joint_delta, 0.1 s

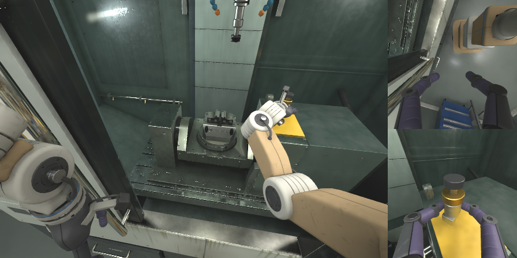R joints 40 1 4 73 60 -31 68, 586 -548 1241, 55 -77 -34, -81 -58 0, 28, tips 0 -22 145, 0 22 146. L joints 132 10 -117 131 -50 19 -151, 264 129 1232, 0 0 -100, -100 -2 0, 52, tips 0 35 146, 0 -34 147. Torso joints 748. Base. Head -15 40. Camera 99 -24 1627, 74 -20 -64, -26 -97 0

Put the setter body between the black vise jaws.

R500500499504502499496485t500530485i500455474 L500500500501500499500500t500500500i500499500 B500500500
